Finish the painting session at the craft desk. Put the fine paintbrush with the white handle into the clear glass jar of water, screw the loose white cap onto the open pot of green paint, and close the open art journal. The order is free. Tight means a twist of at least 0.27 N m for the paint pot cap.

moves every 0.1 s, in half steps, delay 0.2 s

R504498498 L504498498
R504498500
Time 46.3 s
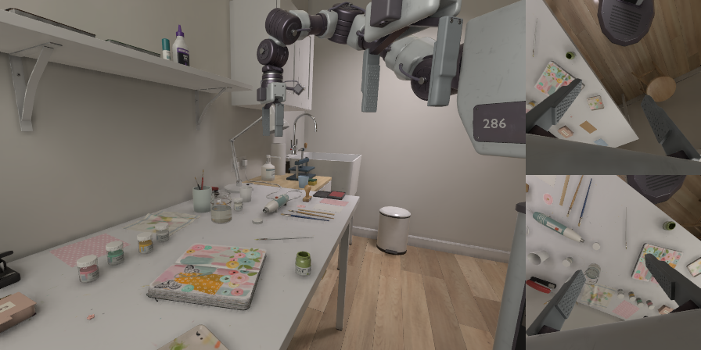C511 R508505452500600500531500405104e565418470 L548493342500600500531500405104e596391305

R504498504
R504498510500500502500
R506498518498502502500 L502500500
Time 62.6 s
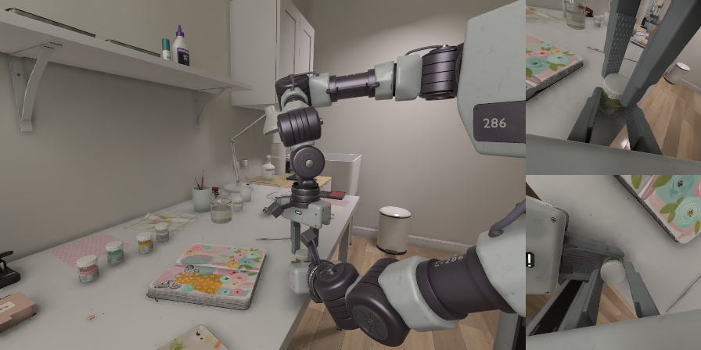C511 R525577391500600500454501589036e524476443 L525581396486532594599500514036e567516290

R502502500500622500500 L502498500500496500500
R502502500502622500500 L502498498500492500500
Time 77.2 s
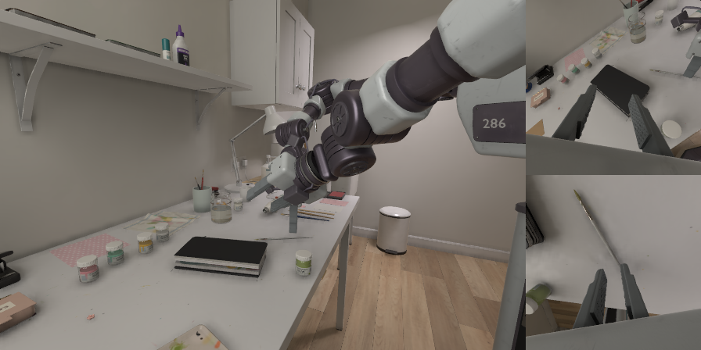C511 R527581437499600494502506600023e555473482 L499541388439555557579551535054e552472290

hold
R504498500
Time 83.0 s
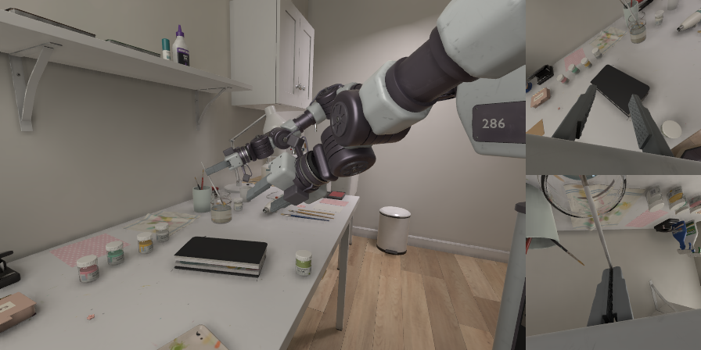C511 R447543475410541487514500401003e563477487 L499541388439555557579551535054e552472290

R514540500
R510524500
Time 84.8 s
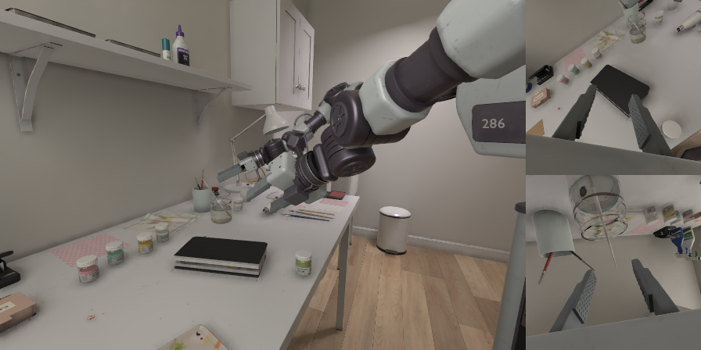C511 R465539477410542488513500401073e580471494 L499540388439555557579551535054e552472290

R544446504e560492514
R524470500
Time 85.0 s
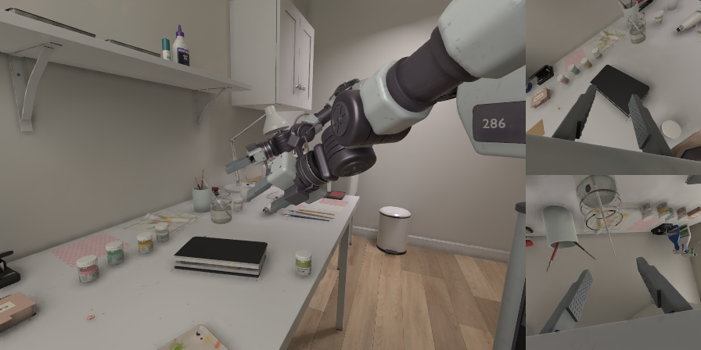C511 R471532478410542488513500401075e589468497 L499541388439555557579551535054e552472290

R510488500
R502498498
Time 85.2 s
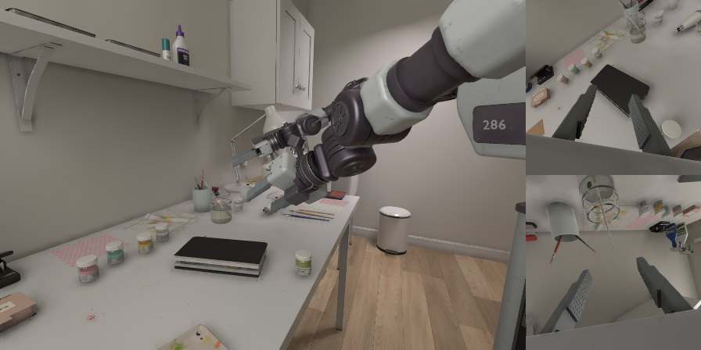C511 R473528479410542488513500401075e594468497 L499540388439555557579551535054e552472290

hold
hold
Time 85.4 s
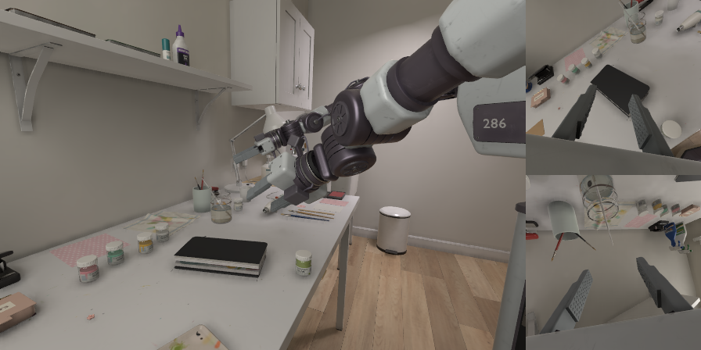C511 R473528479410542488514500401075e594468497 L499541388439555557579551535054e552472290

hold
hold
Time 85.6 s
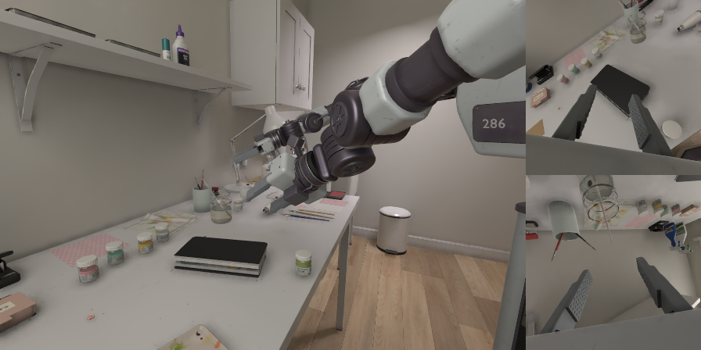C511 R473528479410543488514500401075e594468497 L498541388439555557579551535054e552472290

hold
hold
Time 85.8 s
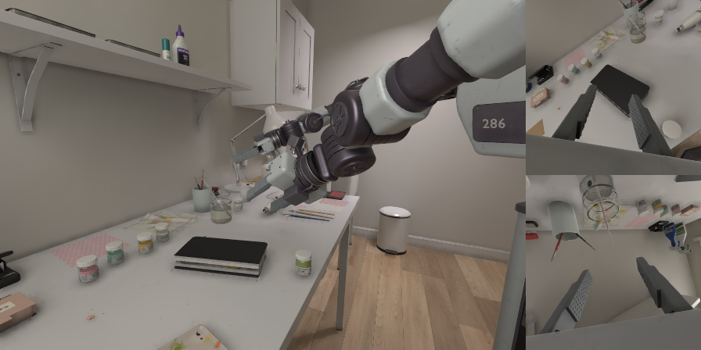C511 R473528479410542487514500401075e594468497 L499541388439555557579551535054e552472290

hold
hold
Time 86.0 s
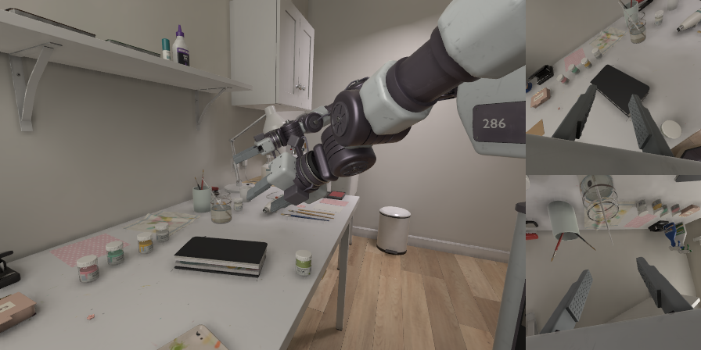C511 R473528479410542487514500401075e594468497 L499541388439555557579551535054e552472290

hold
hold
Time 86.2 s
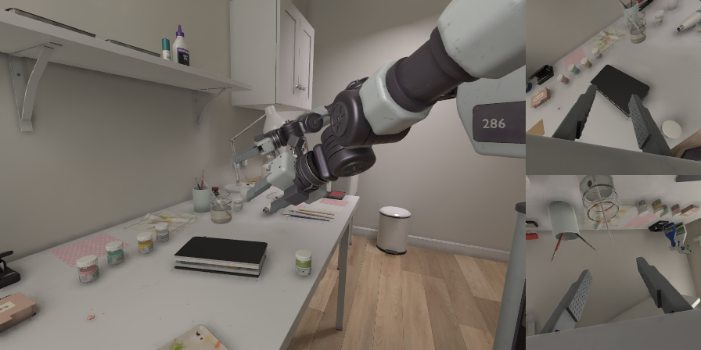C511 R473528479410543487514500401075e594468497 L499541388439555557579551535054e552472290

hold
hold
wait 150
done
